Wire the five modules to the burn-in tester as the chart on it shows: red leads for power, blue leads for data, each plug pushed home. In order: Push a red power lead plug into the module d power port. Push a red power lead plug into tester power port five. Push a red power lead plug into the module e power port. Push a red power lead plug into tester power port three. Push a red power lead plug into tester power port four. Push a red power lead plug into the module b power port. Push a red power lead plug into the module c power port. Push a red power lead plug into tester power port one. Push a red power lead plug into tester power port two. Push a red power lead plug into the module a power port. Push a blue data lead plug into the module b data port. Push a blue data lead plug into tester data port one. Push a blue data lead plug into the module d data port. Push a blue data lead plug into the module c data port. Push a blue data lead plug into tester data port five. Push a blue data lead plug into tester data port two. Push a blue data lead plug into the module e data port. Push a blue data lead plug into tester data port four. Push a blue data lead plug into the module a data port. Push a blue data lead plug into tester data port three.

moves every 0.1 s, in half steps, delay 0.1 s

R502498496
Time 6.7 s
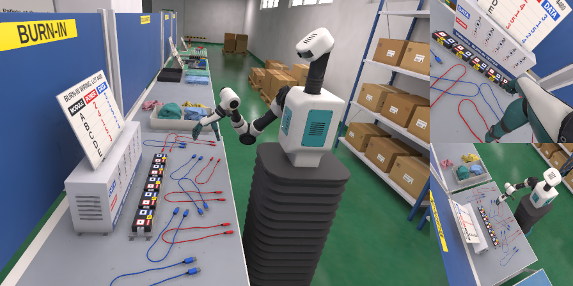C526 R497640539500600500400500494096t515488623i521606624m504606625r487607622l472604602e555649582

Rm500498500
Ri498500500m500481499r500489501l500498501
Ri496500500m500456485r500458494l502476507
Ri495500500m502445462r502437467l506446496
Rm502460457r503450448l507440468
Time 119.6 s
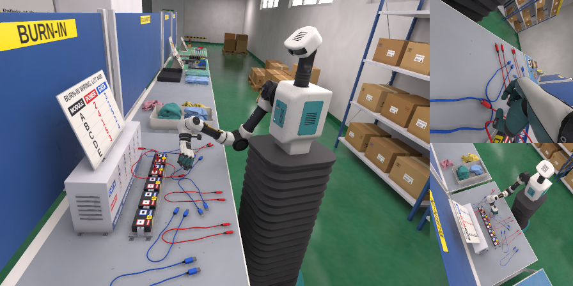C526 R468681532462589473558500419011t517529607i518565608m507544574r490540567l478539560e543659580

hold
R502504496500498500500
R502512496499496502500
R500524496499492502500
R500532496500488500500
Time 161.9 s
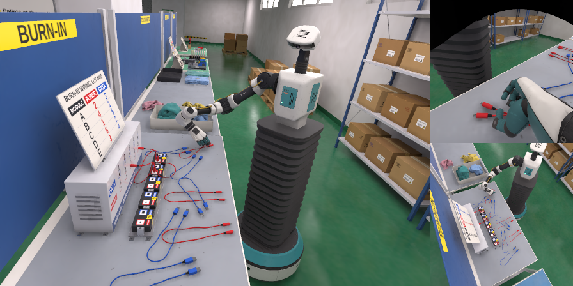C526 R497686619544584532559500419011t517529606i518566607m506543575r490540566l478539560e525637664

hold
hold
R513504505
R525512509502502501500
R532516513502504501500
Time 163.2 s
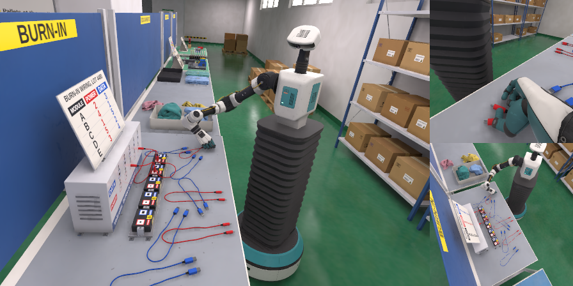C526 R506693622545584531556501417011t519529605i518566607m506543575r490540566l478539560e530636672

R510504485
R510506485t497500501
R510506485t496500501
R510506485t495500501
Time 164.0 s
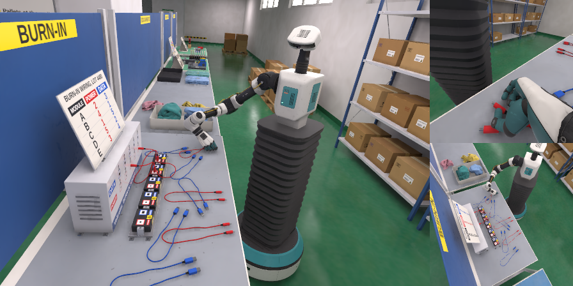C526 R510694617544584531556501417010t518529607i518566607m506543575r490540566l478539560e532639670

R500480496t500500499
R484468491t503499499
R471466482
R463466475
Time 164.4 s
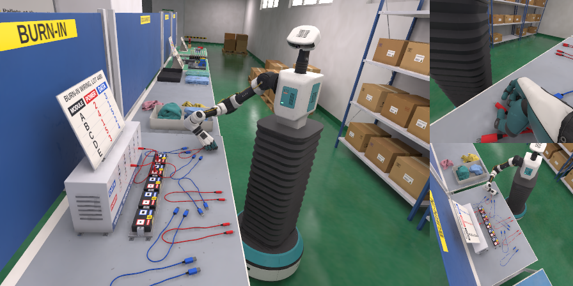C526 R509692616545584531556500417010t515529606i518566607m506543575r490540566l478539560e531638670

R463470475
R476480485
R492490493
hold
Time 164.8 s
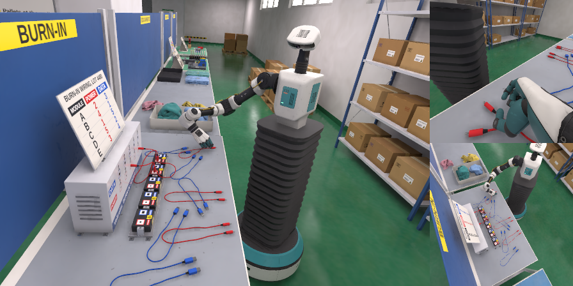C526 R502686612545584531556500417011t517529606i518566607m506543575r490540566l478539560e527639663

R503496499
hold
hold
hold
R509502505500506500500
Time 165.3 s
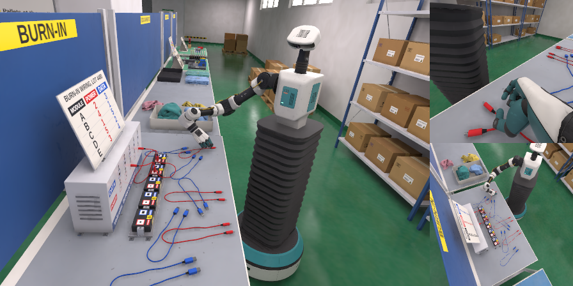C526 R502686612545584531556500417011t517529606i518566607m506543575r490540566l478539560e527639663

R515506510500512500500
R521510516500524500500
R523512517500532500500
R521516516500536500500
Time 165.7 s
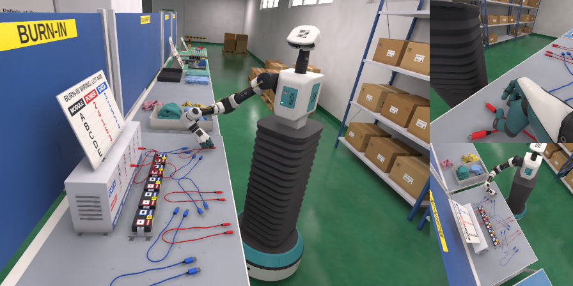C526 R504688613548584527549500413011t517529606i518566607m506543575r490540566l478539560e528636669

R518518512499536502500
R515520510499528502500
R514520508500518500500
R509518505
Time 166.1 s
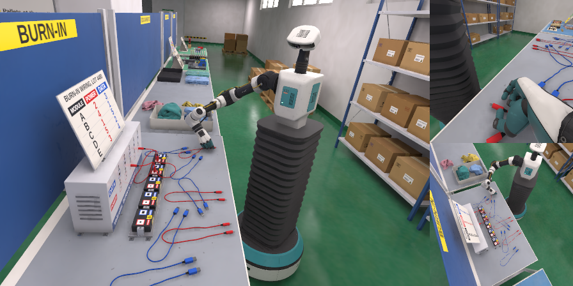C526 R508692616552584516528500404011t517529606i518566607m506543575r490540566l478539560e529627681

R504514500
R503512499
R501508498t500504500i500495500
R501506498
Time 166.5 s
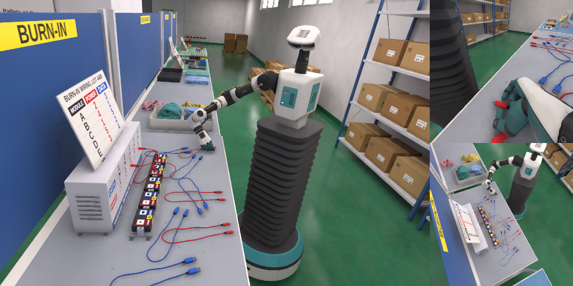C526 R509695616553584514525500403011t517529606i518565607m506543575r490540566l478539560e531628681

R501508498t500504501
Ri501496501
Ri500496501r500501501
Rt499502501i500496501
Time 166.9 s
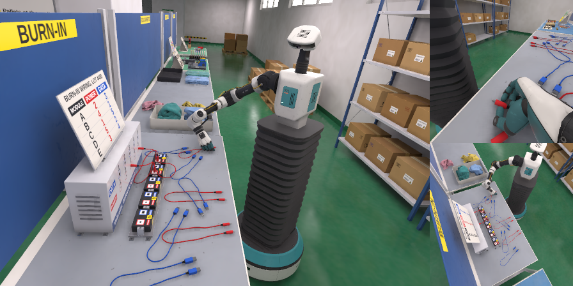C526 R509695616552584513525500403004t519533606i519560607m506543575r490540565l478539560e531629681

Rt499503501i500496501
Rt499502499i500498499m500500499
Rt500509495i502491495m500500497r500500498l501500498
Rt501516491i503486491r500500497
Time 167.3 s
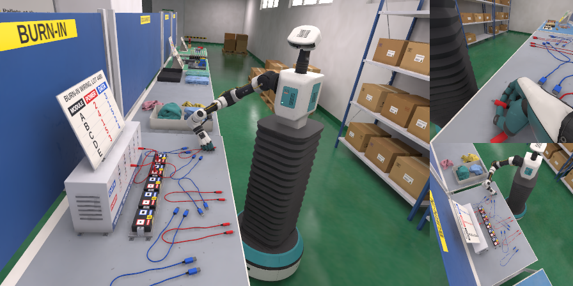C526 R509695616552584513525500403002t519534606i519557608m506543574r490540566l478539560e531629681

Rt501517491i503485491m500500497r500500497l501500497
R503506504i503485491m500500497r500500497
Rm500500497r500500497l501500497
Rm500500497r500500497
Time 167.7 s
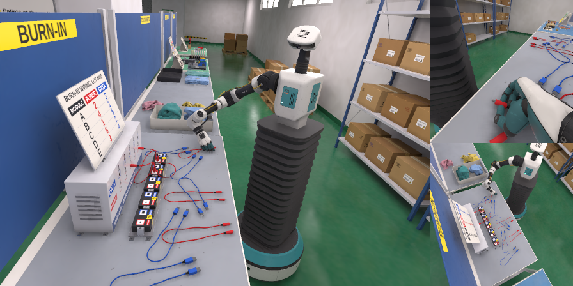C526 R509696616552585513526499403000t518536605i519556606m507544570r490540563l479539557e531629681

R503502504503502499500m500500497r500500497l500500498
R503496504m500500497r500501497l500500498
R503482504
R503464499501500498500m500500497r500501497l500501498
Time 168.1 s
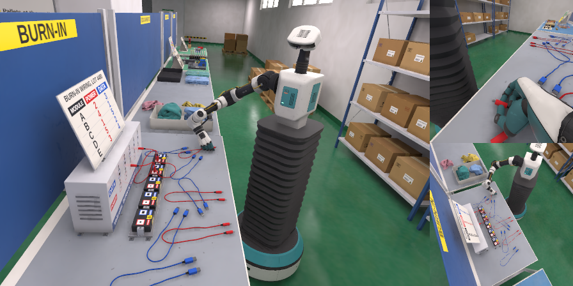C526 R509695616552584513525500403000t518536605i519556607m507544566r490540559l479539554e530627682

R500448496t501512494i502488493l500501498
R497442494504504500500t501507497i502492496m500501497r500501498l500501498
R485442485512512500500
R470448472519524499500m500501499r500501499l500501499
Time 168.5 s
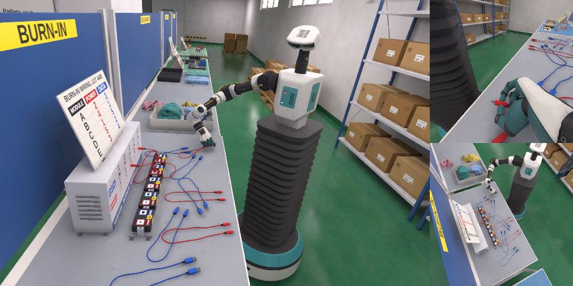C526 R508688616552584514524501403000t517536605i521556607m507544563r490541557l478540552e527618685

R457454458525536500500r500502499
R451456453528542499500
R450458450530546500500
R450460450528548499500
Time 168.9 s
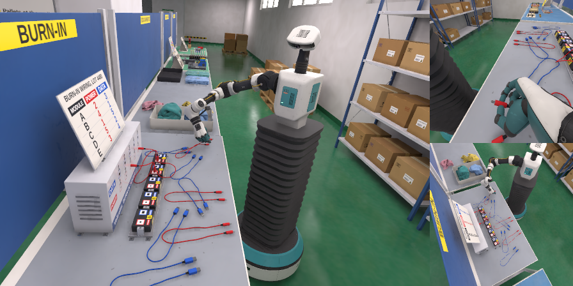C526 R500677608557581515499519402000t518535606i520556607m507545562r490543556l478541551e523617682

R453462449528550499500
R453462449525552500500i500493496
R456462451525552500500t502508496i500492496
R457462454524554502500t502510495i501490495
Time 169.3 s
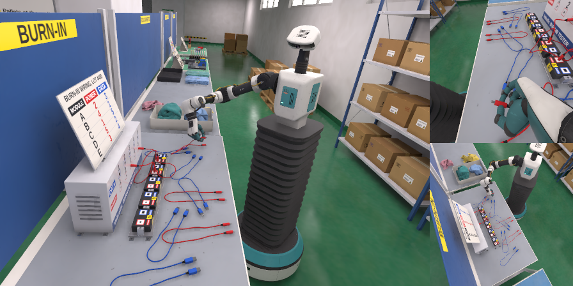C526 R490670598561579509467536412000t518535606i520556607m507545562r490543556l478541551e522625674

R459462455522556501500t502512494i502489494
R462462457521558500500t502514493i502487492
R466460458520558502500t502515492i499486491
R468460462520560502500t503517490i498485489
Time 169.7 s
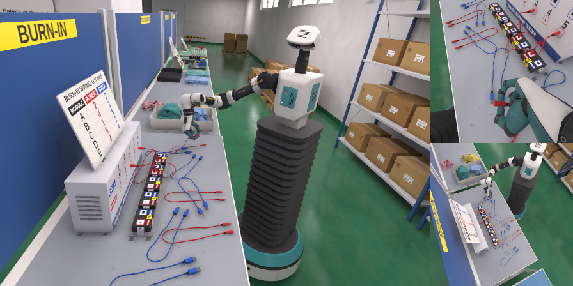C526 R482663589562578497438547437000t517536606i521556607m507545562r490543556l478541551e521632663

R471460466519560503500t504517490i502485490
R475462470517560502500
R484464475515554501500
R491468484512546502500
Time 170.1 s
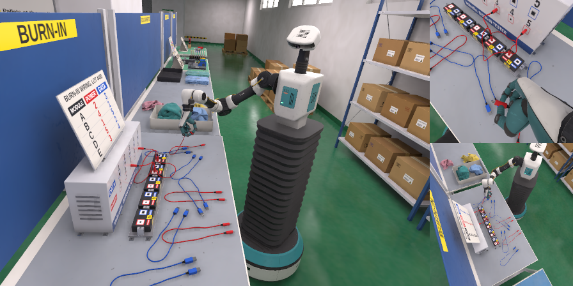C526 R476657583558580484420551468000t518536606i519556607m507545562r490543556l478541551e520637653

R495476488509534500500t503515492i503486492
R498482495506524501500t503513493i502488493
R500488496504514500500t502509496i501492496l500501500
Rt501507497i501493497
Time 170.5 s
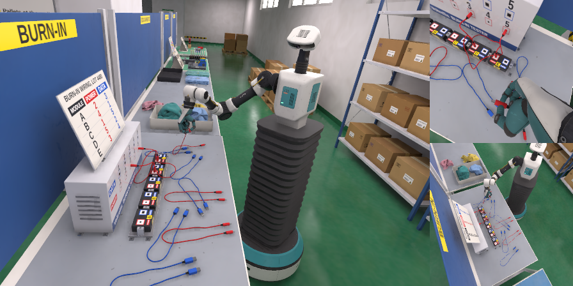C526 R474652580552582475415552493000t518535606i519556607m507545562r490543556l478541551e521639644

R503496499
Rt501508496
hold
hold
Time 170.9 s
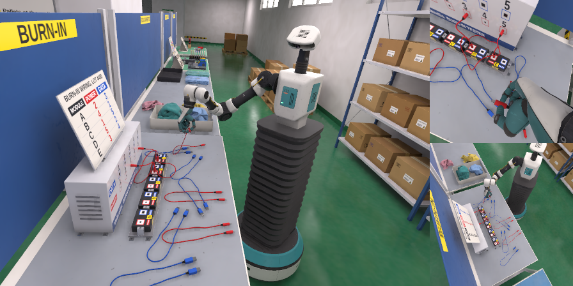C526 R474652580551582474415552496001t518535606i518556608m507545562r490543555l478542551e521640643

hold
B503503497
B509509490
B517516483
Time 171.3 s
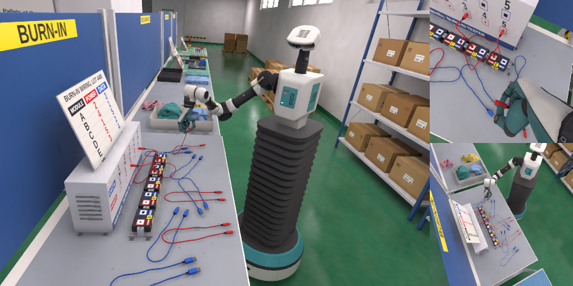C526 R474652580551582474415552496001t518535606i518556608m507545562r490543555l478542551e521640643

B524522477
B530528471
B536533465
B541537460
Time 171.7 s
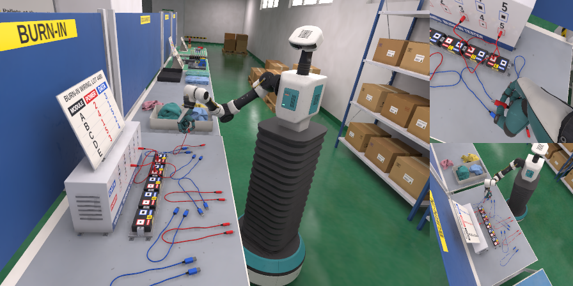C526 R473651577549582471415552502001t518535606i518556608m507545562r490543555l478542551e524640635

B545540456
B549543453
B551545451
B553547449
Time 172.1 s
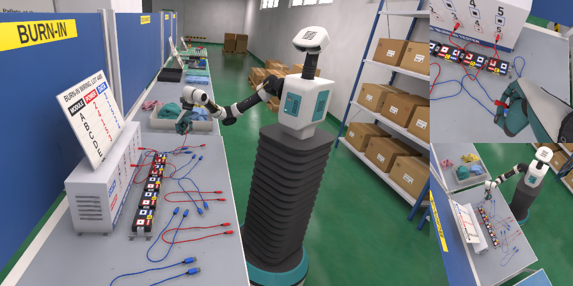C526 R470651570545582465415552512001t518535606i518556608m507545562r490543555l478542551e528640623

B551545450
B551545450
B549544452
B546541456
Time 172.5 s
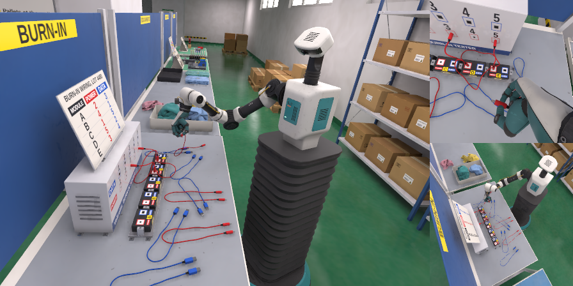C526 R465651563539582458418552525001t518535606i518556608m507545562r490543555l478542551e530640607

B543538458
B538534463
B531529469
B526524475
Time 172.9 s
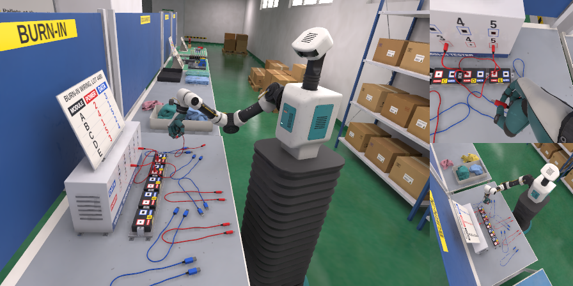C526 R460652557534582454422552535001t518535606i518556608m507545562r490543555l478542551e530639593

B518517482
B512511488
hold
hold
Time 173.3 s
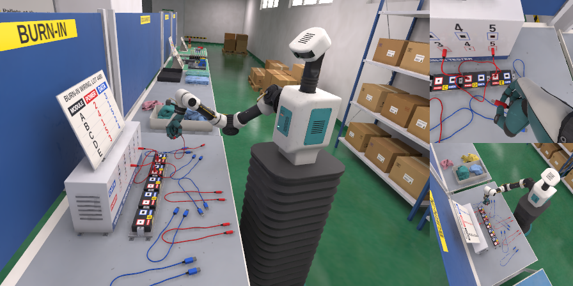C526 R457652555531582452424552539001t518535606i518556608m507545562r490543555l478542551e530639587

hold
hold
hold
hold
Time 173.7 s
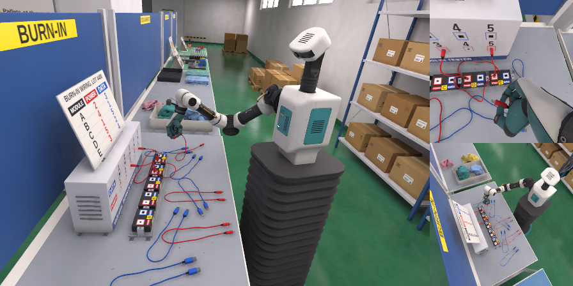C526 R458652556531582452424552539001t518535606i518556608m507545562r490543555l478542551e530639586

Ri502492495
hold
hold
R503496499
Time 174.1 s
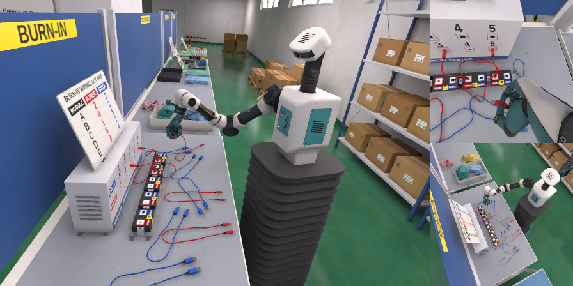C526 R457652555531582452424552539000t518535606i519556608m507545562r490543555l478542551e530640586

hold
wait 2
R495494493500502504500
R487488486499506506500
R476482478498514512500
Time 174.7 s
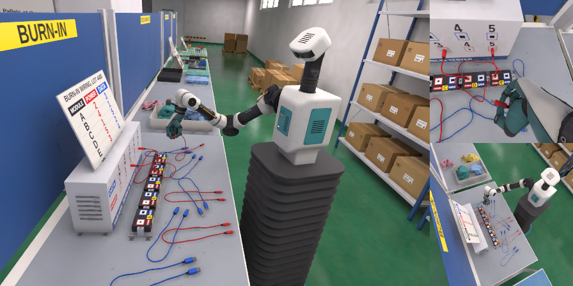C526 R457651554530582452424551540000t518535606i520556608m507545562r490543555l478542551e529640585

R464476469497522519500
R455468462495530522500
R451464457494536524500
R449466456493544521500
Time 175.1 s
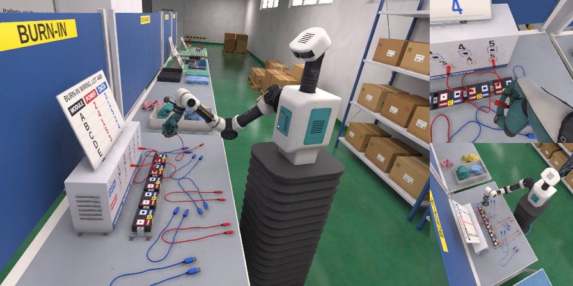C526 R448647548512583446425543550000t518535606i520556608m507545562r490543555l478542551e526643574

R448472458492548519500i501492495
R449484461492552514500t501510495i501490493
R452498462494556511500t502512494i502488493
R456518464495558504500t502514493i503487492
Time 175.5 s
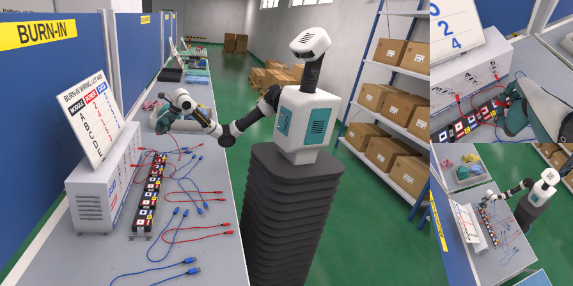C526 R438642541487580442438539568000t518535606i519556607m507545562r490543555l478542551e523645560

R460534465497556501500t502515491i503486491
R465554467502552496500t502517490i503485490
R470566468506546494500
R475574470509540491500i503485490
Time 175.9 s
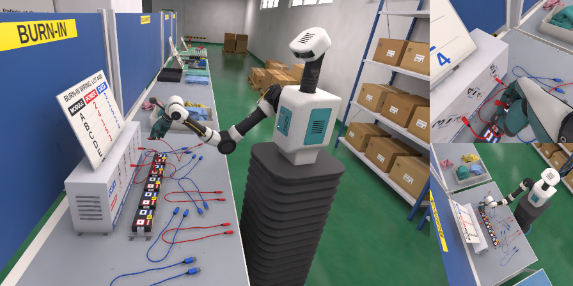C526 R428651534464580451470540587000t518536606i519556607m507545562r490543555l478542551e521645538

R476576473509534491500
R479570480508526493500
R481556485507518495500t502515492i503486491
R484536491505510498500
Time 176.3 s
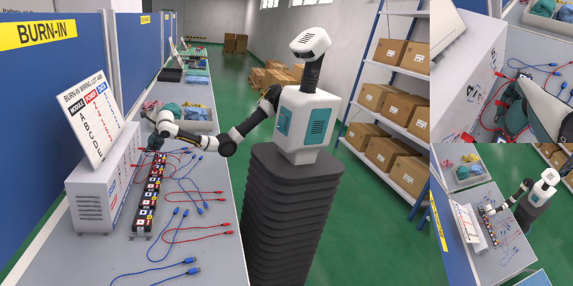C526 R423664530460584463490536593000t518536606i519556607m507545562r490543555l478542551e521642531

R484514496
R491502500t502510495i502490494
Rt501507497i501493496
hold
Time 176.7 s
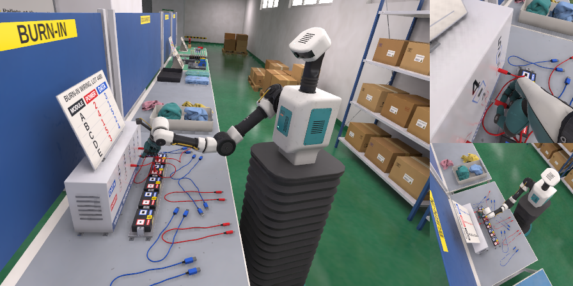C526 R419669530459585467494534594000t519535606i519556607m507545562r490543555l478542551e519640529

hold
hold
hold
hold
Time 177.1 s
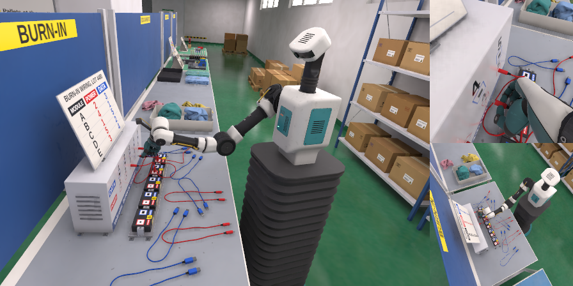C526 R419669530459585467494534594001t518535606i519556607m507545562r490543555l478542551e519640529

hold
hold
hold
hold
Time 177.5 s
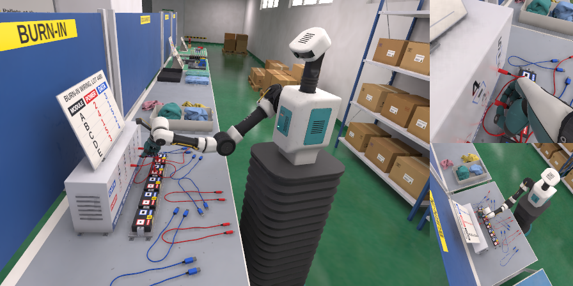C526 R419669530459585467494534594001t518535606i519556607m507545562r490543555l478542551e519640529

hold
R495498497500498496500
R489498496500496491500
R486498497
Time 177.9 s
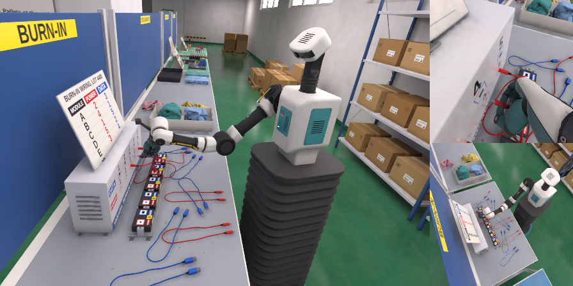C526 R419670529461586466494534594001t518535606i519556607m507545562r490543555l478542551e518640529

R492498498
R494498499
R494494499
R494494499
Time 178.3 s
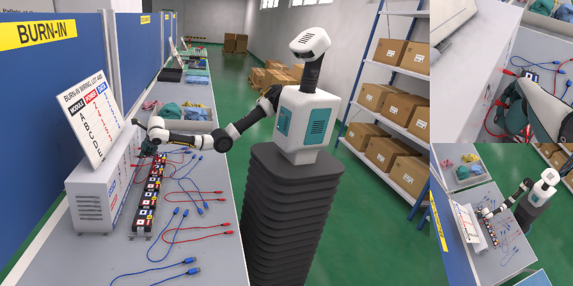C526 R416670529463587466494534594001t518535606i519556607m507545562r490543555l478542551e515636529

R495496497
R496496498
Rt502510495i502492495
Rt502512494i502490494
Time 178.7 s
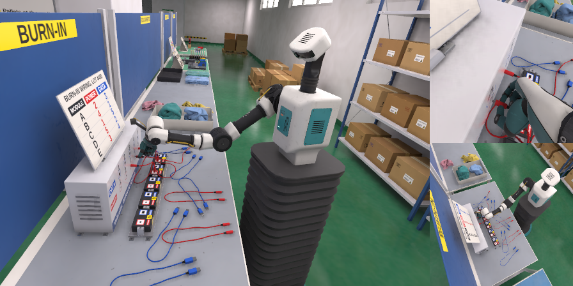C526 R415670529463587466494534594001t518535606i519556607m507545562r490543555l478542551e514635529

R499496497t502513493i502488493
Rt503515492i503487492
Rt503516491i503485491
Ri502484490
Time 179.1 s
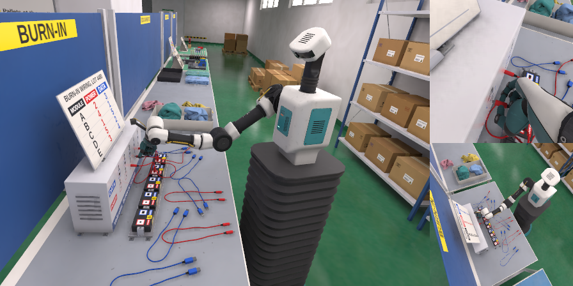C526 R415670529463587466494534594000t518536606i519556607m507545562r490543555l478542551e514635529

Rt503516490
R499494497
R496494495
R494494494
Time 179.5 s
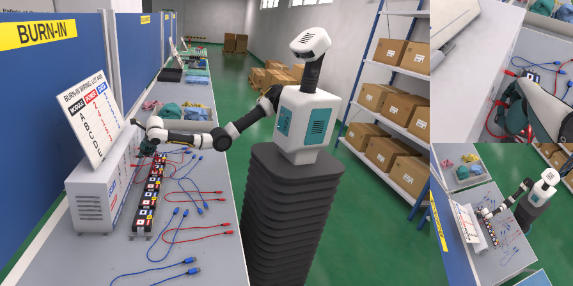C526 R415670529463587466494534594000t518536606i519556607m507545562r490543555l478542551e514634529

R492494493
R491494495
hold
R494492494
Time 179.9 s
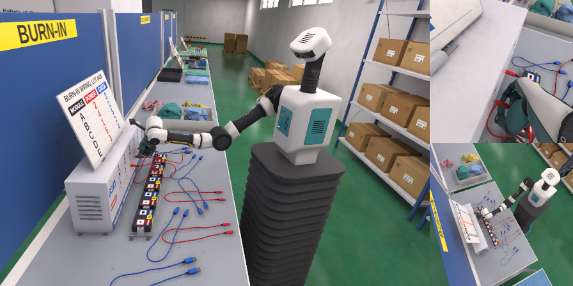C526 R414670529463587466494534594000t517536605i519556607m507545562r490543555l478542551e513633528

hold
hold
hold
R490494492
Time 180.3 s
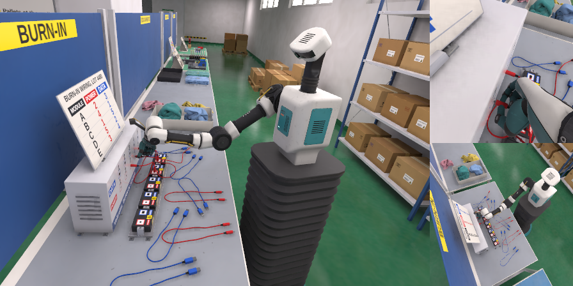C526 R414670529463587466494534594000t517536605i519556607m507545562r490543555l478542551e513633528

R486494492
hold
hold
R492494493
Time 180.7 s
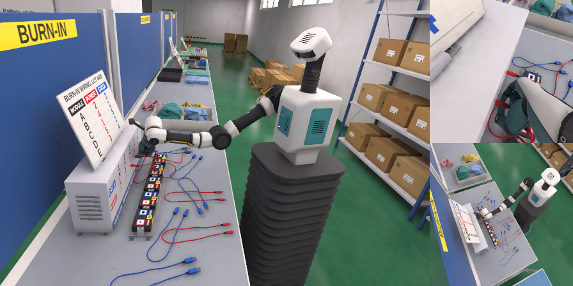C526 R413670529463587466495534594000t518536605i519556607m507545562r490543555l478542551e512632528

hold
hold
hold
R502494496
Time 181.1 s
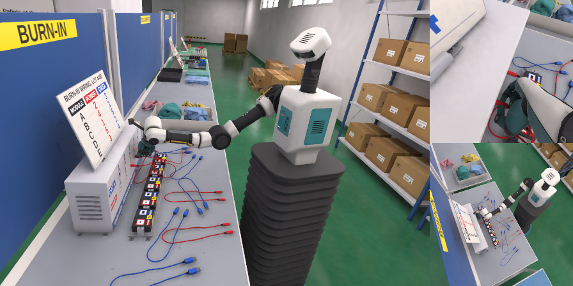C526 R413670529463587466495534594000t518536605i519556607m507545562r490543555l478542551e512632528

R508496498
R508498498
hold
Rt502514492i503486491
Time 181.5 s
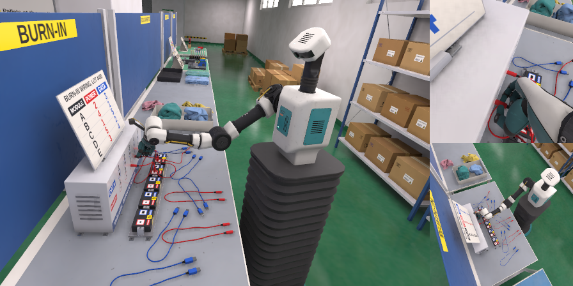C526 R414670529463586466494534594000t519536605i519556607m507545562r490543555l478542551e513633528

R505496498t502516491i503485490
hold
Rt501508496i502492496
R501496498t499500500i500499500
Rt500498500i499502500
Rt500496501i498503499
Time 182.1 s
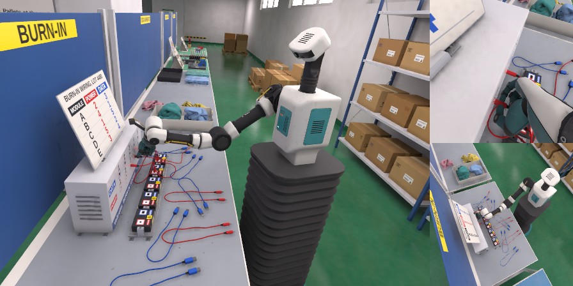C526 R414670529463587466494534594001t519535606i520557608m507545562r490543555l478542551e513633528

R505494498t499492500i498509499m500499503r500499502l500499501
R511490501t499491501i498510499m500499507r500496504l501498505
R517480507t499496500i499506500m500498507r500499505l500499503
R521470512t499500500i500501501m500500506r500499503l501498505
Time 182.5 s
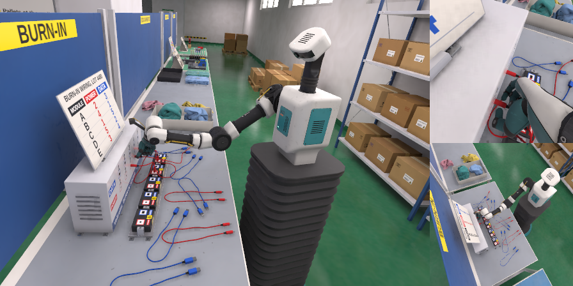C526 R415669529463587466494534594014t518526607i517567607m507544567r490541559l478541554e514634529

R526456514m500500505r499501504l500500503
R533448518l500500502
R537440520r500501503l500500502
R537440520m500500501r500500502
